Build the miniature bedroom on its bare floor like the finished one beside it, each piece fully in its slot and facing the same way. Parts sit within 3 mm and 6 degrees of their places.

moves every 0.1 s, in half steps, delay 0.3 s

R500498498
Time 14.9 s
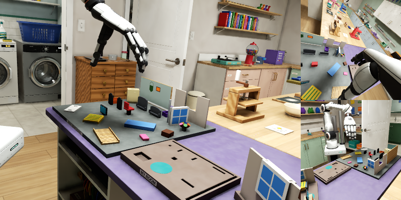C515 R481531473500600499600500498136t521485675i530648677m506649678r482650673l460647646e363460412

hold
Ri501500500m501500500r500485502l500497502
R498500498i503500500m502500500r501441491l502469509
Rm503500500r502416458l509424494
Ri503501500r503429424l511414454
Rr501468434l507445436
Rr501494465l501486451
Rl499502478
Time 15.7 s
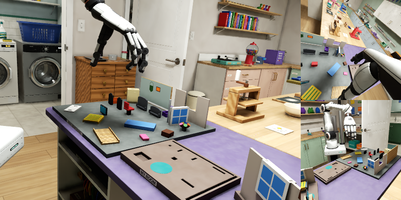C515 R481531473500600499600500498136t521485675i533648677m508649678r484573647l466588650e362460412

Ri500499500r501500497l501501492
R500488504t500506502i500494501m500494500l501500495
R501472514t500511502i500489501m500488500
R504480541504498500500t500511501i500493499m500488500
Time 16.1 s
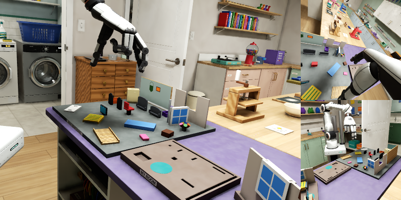C515 R481531473500600499600500498136t521484675i534648677m509649678r485556595l469555588e362460412

R508506575506496501500t500511500m500488500
R512530598506494501500t500509499i500494498m500488500
R511536602508494499500t500511500i500489500m500488500
R512536600508494499500t500511500i500488500m500488500
